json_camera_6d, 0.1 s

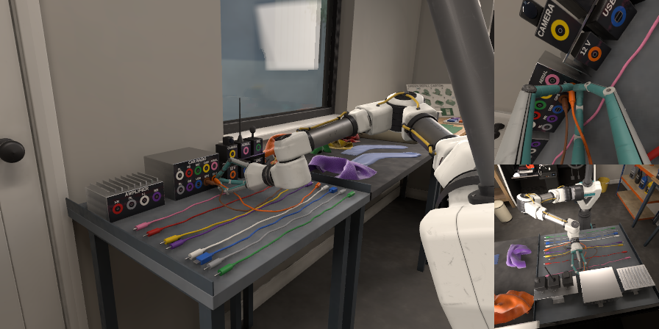R -90 54 1081, -74 11 67, 22 97 8, 4, tips 0 -13 196, 1 -5 197, 5 5 197. Base. Camera 357, 0 -97 -26
{"arm": {"position": [-0.090, 0.054, 1.081], "rotation": [0.640, -0.204, 0.741, 0.218, 0.973, 0.080], "gripper": 0.004, "thumb": [0.000, -0.013, 0.196], "index": [0.001, -0.005, 0.197], "middle": [0.005, 0.005, 0.197]}, "base": [0.000, 0.000, 0.000]}

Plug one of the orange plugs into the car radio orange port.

{"arm": {"position": [-0.097, 0.053, 1.082], "rotation": [0.633, -0.210, 0.745, 0.219, 0.972, 0.088], "gripper": 0.001, "thumb": [0.000, -0.016, 0.200], "index": [0.002, 0.002, 0.200], "middle": [0.001, -0.001, 0.200]}, "base": [0.000, 0.000, 0.000]}
